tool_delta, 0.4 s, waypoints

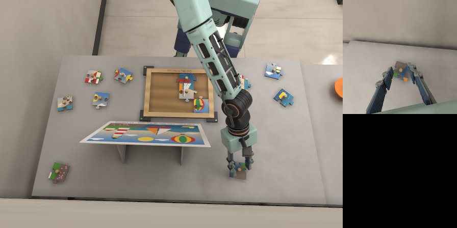R 234 846 118, 21 84 -50, -92 0 -38, 46. Base. Camera 895, -1 94 35, 100 1 0

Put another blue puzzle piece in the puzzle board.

R493500512500500500478
